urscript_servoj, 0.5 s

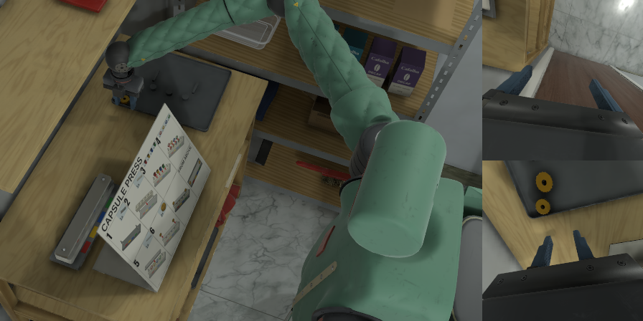R joints 90 58 -118 84 -87 62 117, 811 -524 79, -1 1 -100, -100 2 1, 40. L joints 68 38 -68 86 -108 96 -137, 887 231 208, 0 0 -100, 0 100 0, 110. Torso joints 770. Base. Camera 287 568 1635, 7 -54 -84, -96 -27 10
servoj([1.5758, 1.0108, -2.0559, 1.4743, -1.5138, 1.0855, 2.0381]) # right
rq_move(162) # right
servoj([1.1822, 0.6627, -1.1874, 1.4951, -1.8918, 1.6726, -2.3861]) # left
rq_move(0) # left
set_torso([0.770])
set_base([0.000, 0.000, 0.0000])

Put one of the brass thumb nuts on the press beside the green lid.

servoj([1.5353, 0.9953, -2.0285, 1.3289, -1.4718, 1.0819, 1.8972]) # right
rq_move(163) # right
servoj([1.1830, 0.6639, -1.1865, 1.4964, -1.8908, 1.6738, -2.3860]) # left
set_base([0.000, 0.000, -0.0003])
